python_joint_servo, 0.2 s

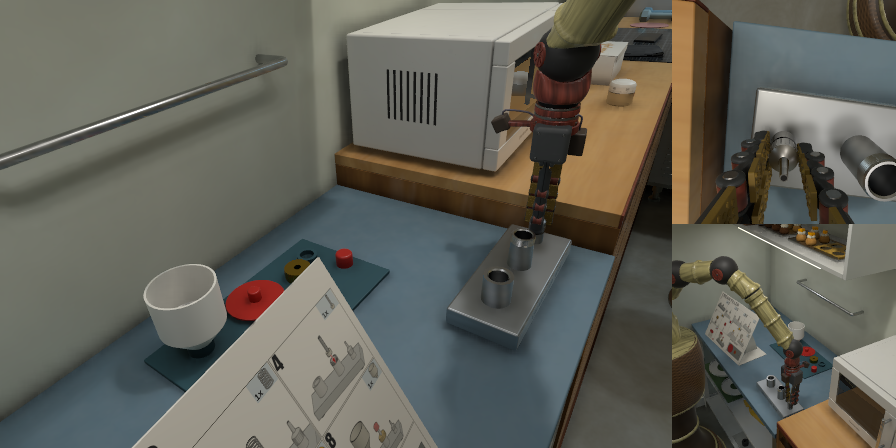R joints 68 40 27 74 0 40 118, 278 -616 84, 0 1 -100, 11 99 1, 24. Torso joints 254. Base. Camera 339 136 524, 34 -78 -53, -93 -35 -8
arm.servo_j([1.189, 0.696, 0.469, 1.285, 0.000, 0.694, 2.065])
arm.gripper.move(0.024)
torso.move(0.254)
base.move(0.000, 0.000, 0.000)

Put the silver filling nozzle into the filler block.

arm.servo_j([1.187, 0.695, 0.473, 1.285, -0.009, 0.691, 2.518])
arm.gripper.move(0.019)
